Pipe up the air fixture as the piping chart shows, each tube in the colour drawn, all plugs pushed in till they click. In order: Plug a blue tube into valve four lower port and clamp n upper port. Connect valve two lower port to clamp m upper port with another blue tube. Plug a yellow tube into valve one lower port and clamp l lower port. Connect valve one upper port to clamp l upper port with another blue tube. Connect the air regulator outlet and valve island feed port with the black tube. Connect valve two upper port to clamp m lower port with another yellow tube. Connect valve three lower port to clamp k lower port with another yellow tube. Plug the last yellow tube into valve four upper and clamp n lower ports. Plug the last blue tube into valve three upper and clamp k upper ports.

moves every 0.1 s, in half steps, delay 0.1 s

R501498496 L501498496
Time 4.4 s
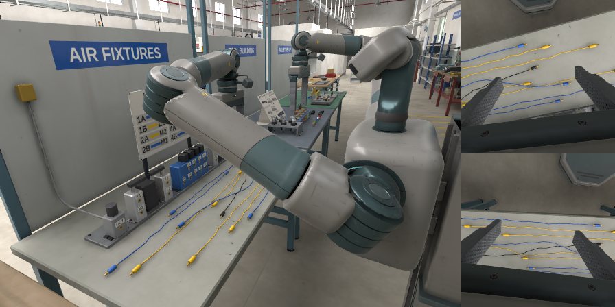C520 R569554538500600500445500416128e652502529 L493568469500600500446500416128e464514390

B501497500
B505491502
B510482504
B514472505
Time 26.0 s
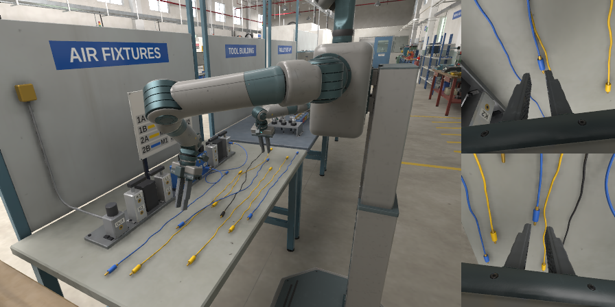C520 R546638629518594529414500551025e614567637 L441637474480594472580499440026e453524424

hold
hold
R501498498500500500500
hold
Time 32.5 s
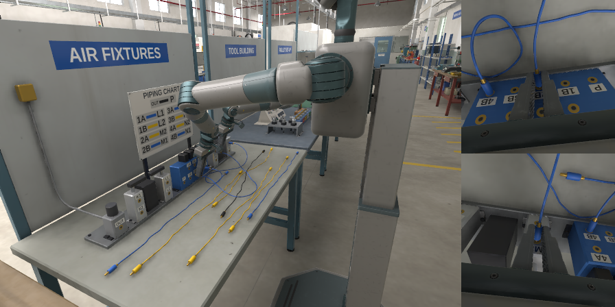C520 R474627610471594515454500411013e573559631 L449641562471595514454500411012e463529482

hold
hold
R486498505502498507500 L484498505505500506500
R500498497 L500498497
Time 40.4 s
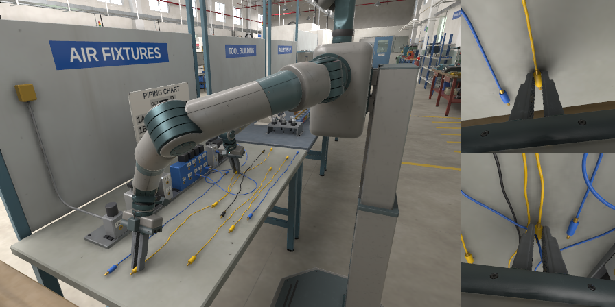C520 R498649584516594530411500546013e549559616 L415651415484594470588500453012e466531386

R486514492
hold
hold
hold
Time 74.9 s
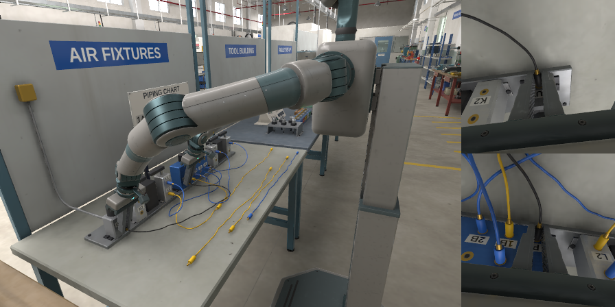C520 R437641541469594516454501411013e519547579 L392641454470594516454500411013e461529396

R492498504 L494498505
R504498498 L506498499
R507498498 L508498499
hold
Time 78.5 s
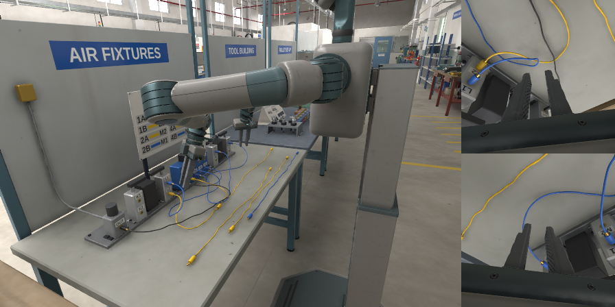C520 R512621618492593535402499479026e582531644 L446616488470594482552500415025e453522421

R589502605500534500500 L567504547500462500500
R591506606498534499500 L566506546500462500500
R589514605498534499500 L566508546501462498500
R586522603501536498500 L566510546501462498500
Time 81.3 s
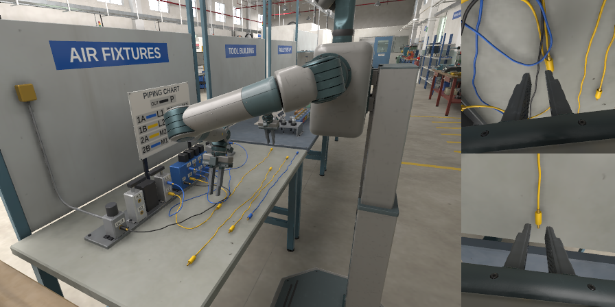C520 R560640676516594530411500546026e622531649 L472640506485594470589500454025e457545452

R502520497500492500500 L526546472502494501500
R501524498500492500500 L519546484
R501524498500490500500 L512538491500498500500
R501524498502490501500 L513522492
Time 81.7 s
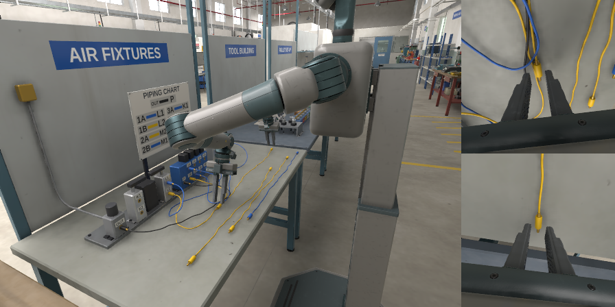C520 R561644676515594531409500542026e622533649 L477647501485594469591500458025e459550449

R502522497502490501500 L520510490
R502522497502492501500 L527502487
R502520497500492500500 L529500487
R501516498500494500500 L522502494
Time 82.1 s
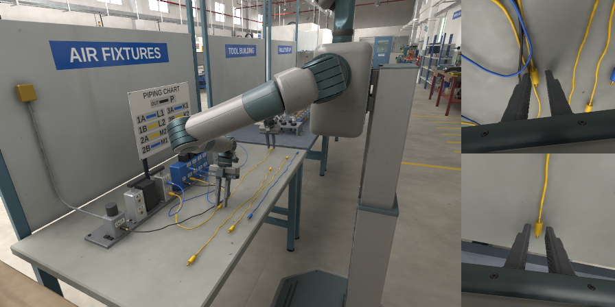C520 R561649676512594532407500537026e621535648 L480650500486594469591500458026e459553449

R500512497500494500474 L509506502500500500474
R500506497e487500501 L499506504
hold
hold
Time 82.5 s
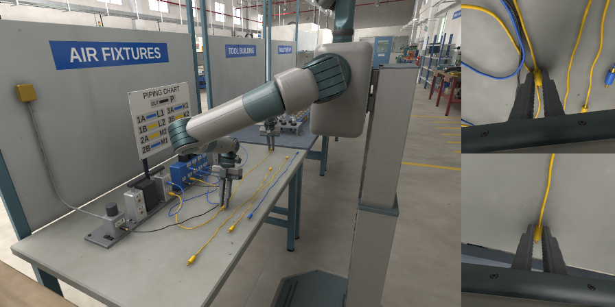C520 R561651676512594532406500533013e620536648 L482651500485594469591500458013e460554449

hold
hold
hold
hold
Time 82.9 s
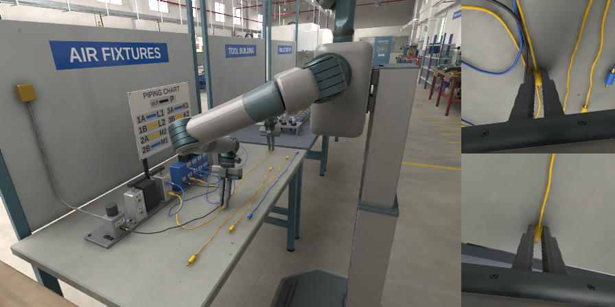C520 R561651676511594532406500533013e620535648 L482651500486594469591500458013e460554449

L501490498503496500500
L504482498502492501500
L508480496500488500500e494486501
L511488495500484500500e498494503
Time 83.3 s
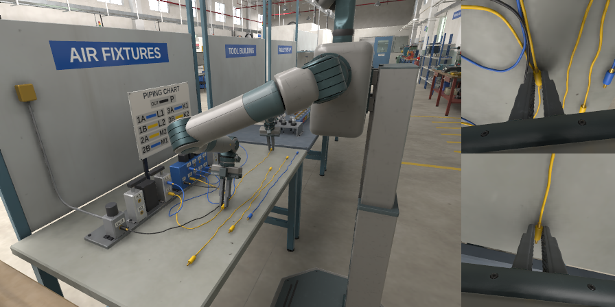C520 R561651676512594532406500533013e620535648 L482649500486594469592500461013e460553449

L511494495500480500500
L514498495500478500500
L512500494500478500500
L514500495500480500500
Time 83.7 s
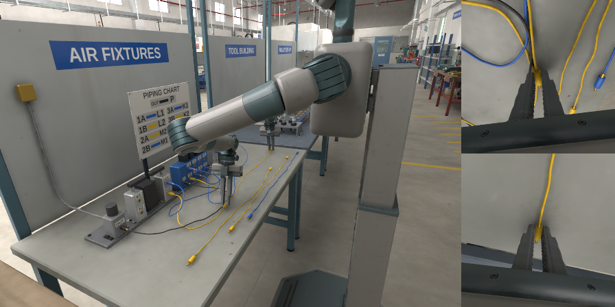C520 R561651676511594532406500533013e620535648 L484649499490594468595500470013e459553449

L514500495500480500500
L514500495500480500500
L514500495500478500500
L514500495500478500500
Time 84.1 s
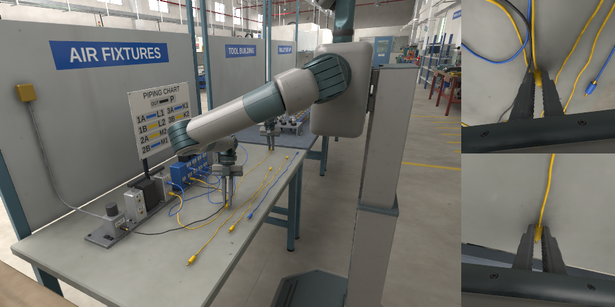C520 R561651676511594532406500533013e620535648 L486649499494594466599500484013e460555448

L511500495500480500500
L511500495500484500500
hold
hold
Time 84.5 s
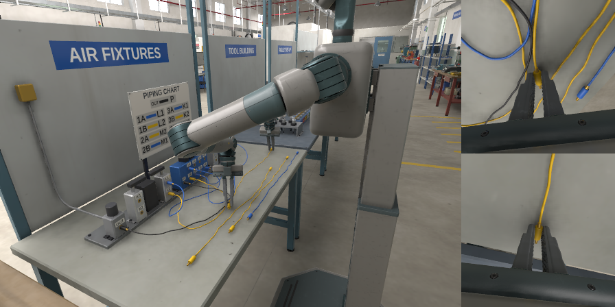C520 R561651676511594532406500533013e620535648 L488649498498594466600500496013e461556447

hold
hold
L501506498
L501514498
L501514498
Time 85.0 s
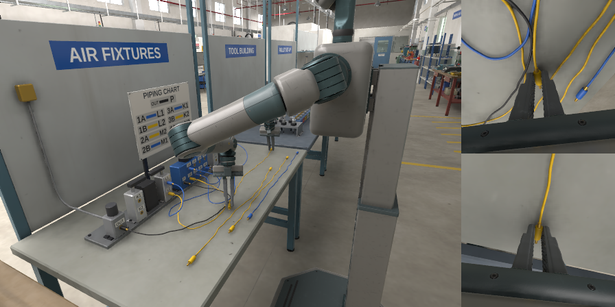C520 R561651676511594532406500533013e620535648 L488649498499594466600500497013e461556447

L500510497500500500510
L500502497502500501504
hold
hold
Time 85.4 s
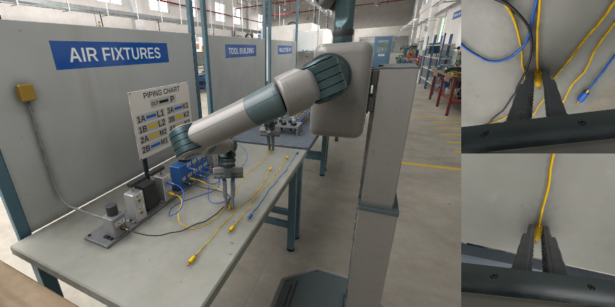C520 R561651676511594532406500533013e620535648 L488651498498594466600500497017e461558447

hold
L501498498500500500483
hold
hold
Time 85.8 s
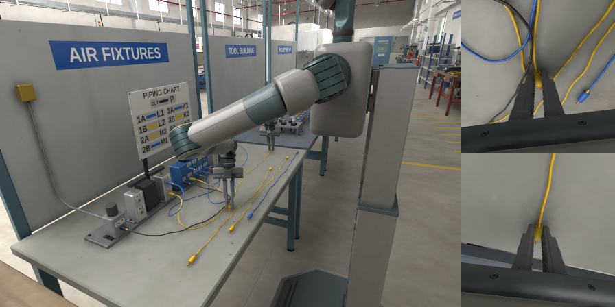C520 R561651676511594532406500533013e620535648 L488651498498594466600500497013e461558447

hold
R500482493 L500478503
R497464488500498500500 L500456510500504500500
R485442479498490506500 L494442518501516498500
R473430470497482510500 L491442523501530498500
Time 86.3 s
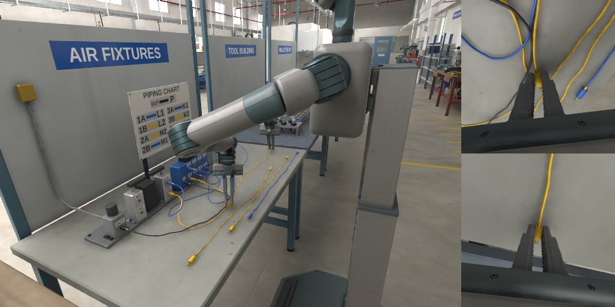C520 R561648675511594532405500532013e621534648 L488647500498594466600500495013e461556447

R464424464494474515500 L487444525500538500500
R460426460493470517500 L485448527500542500500
R458428459491468518500 L485450527500544500500
R455430457493468520500 L485450527500546500500
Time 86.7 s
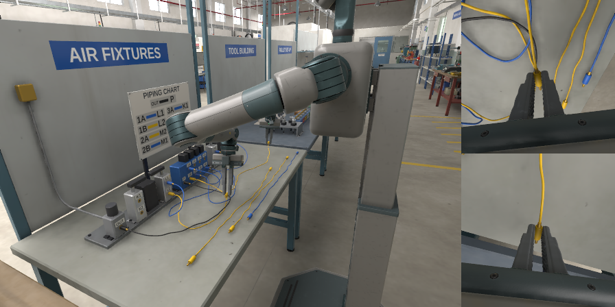C520 R555637670500595530402493519013e629529649 L486638504492594467597500476013e459549452

R452436454493466520500 L484452528500546500500
R450444450493466520500 L484452528500544500500
R446454448493466520500 L482458531500544500500
R443464446493468520500 L481462533500544500500
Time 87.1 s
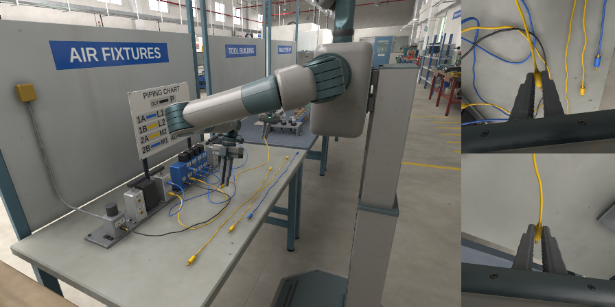C520 R547626663483595525402482500013e635525648 L483630509483594471586500450013e457542456

R438476442491468518500 L479470539500544500500
R437484441491466518500e485496504 L478476541500544500500
R433492439493466520500 L474484545500544500500
R432494437493466520500 L473488547500546500500
